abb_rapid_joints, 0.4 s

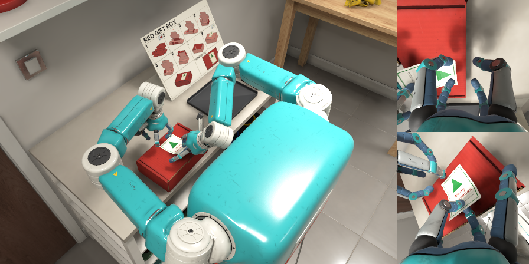R joints 88 27 -88 133 45 -100 -58, 358 -46 985, 65 4 -76, -76 -4 -65, 0, tips 0 -4 122, 85 0 118, 0 5 122, -76 0 122. L joints 88 18 -73 76 -95 90 122, 467 -13 986, 3 1 -100, 69 73 3, 52, tips 0 33 123, 32 0 123, 0 -33 123, -33 0 123. Torso joints 482. Base. Camera -148 447 1901, 43 -48 -76, -76 -65 -2
T_ROB_R: MoveAbsJ [87.9,26.8,-88.3,133.4,44.7,-100.2,-58.2], vmax, fine, tool0;
T_ROB_R: g_MoveTo 0.0;
T_ROB_R: Set_thumb [0.0,-3.9,121.7];
T_ROB_R: Set_index [84.9,0.0,117.6];
T_ROB_R: Set_middle [0.0,4.9,122.4];
T_ROB_R: Set_ring [-75.6,0.0,121.6];
T_ROB_L: MoveAbsJ [87.8,17.9,-72.5,76.3,-94.6,89.7,121.7], vmax, fine, tool0;
T_ROB_L: g_MoveTo 52.0;
T_ROB_L: Set_thumb [0.0,32.7,123.0];
T_ROB_L: Set_index [32.2,0.0,122.8];
T_ROB_L: Set_middle [0.0,-32.7,123.1];
T_ROB_L: Set_ring [-32.7,0.0,123.1];
Set_torso [482.2];
Set_base [0.0,0.0,0.0];

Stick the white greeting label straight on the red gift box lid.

T_ROB_R: MoveAbsJ [87.9,26.8,-88.2,133.4,44.8,-100.2,-58.3], vmax, fine, tool0;
T_ROB_R: g_MoveTo 0.1;
T_ROB_R: Set_thumb [0.0,5.9,115.8];
T_ROB_R: Set_index [85.8,0.0,117.2];
T_ROB_R: Set_middle [0.0,-9.9,112.4];
T_ROB_R: Set_ring [-75.4,0.0,121.7];
T_ROB_L: MoveAbsJ [87.2,13.1,-74.1,72.4,-96.3,87.5,122.5], vmax, fine, tool0;
T_ROB_L: g_MoveTo 52.2;
T_ROB_L: Set_thumb [0.0,33.2,123.4];
T_ROB_L: Set_index [32.6,0.0,122.9];
T_ROB_L: Set_middle [0.0,-32.4,123.1];
T_ROB_L: Set_ring [-32.4,0.0,123.2];
